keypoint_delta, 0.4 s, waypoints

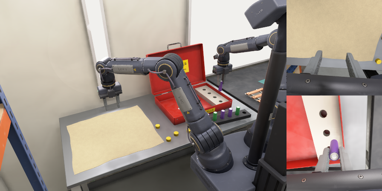R 449 677 1270, 0 100 0, 95 0 33, 20. L -202 601 947, 0 100 0, 93 0 36, 50. Base. Camera 826, -4 50 86, 100 8 0

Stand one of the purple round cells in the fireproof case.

R426504618519499506481500495 L500500500
